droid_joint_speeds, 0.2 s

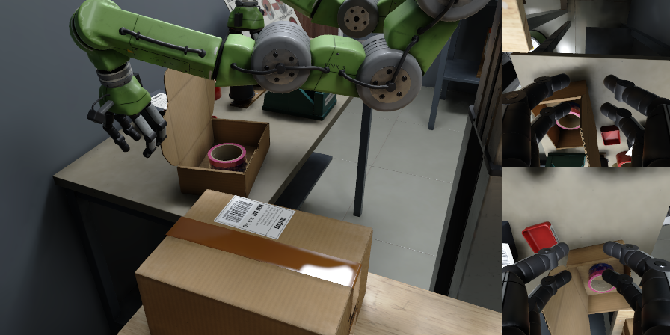R joints 9 -15 89 44 124 157 -58, 503 -220 196, 4 17 -98, -97 24 0, 37, tips 18 -26 146, 18 26 147, -18 27 147, -18 -26 146. L joints 7 26 62 20 134 143 -74, 614 220 196, -4 -17 -98, 97 -24 0, 36, tips 18 26 146, 18 -26 146, -18 -26 146, -18 26 146. Torso joints 785. Base. Camera 195 967 665, 21 -81 -55, -97 -22 -5

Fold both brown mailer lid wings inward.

[0.00, 0.61, -0.32, -0.38, 0.10, -0.11, -0.17, 0.71, 0.000, 0.000, 0.000, 0.000, 0.000, 0.000, 0.000, 0.000, 0.000, 0.000, 0.000, 0.000, 0.04, -0.41, 0.31, 0.24, -0.09, 0.15, 0.35, 0.71, 0.000, 0.000, 0.000, 0.000, 0.000, 0.000, 0.000, 0.000, 0.000, 0.000, 0.000, 0.000, 0.000, 0.000, 0.000, 0.00]
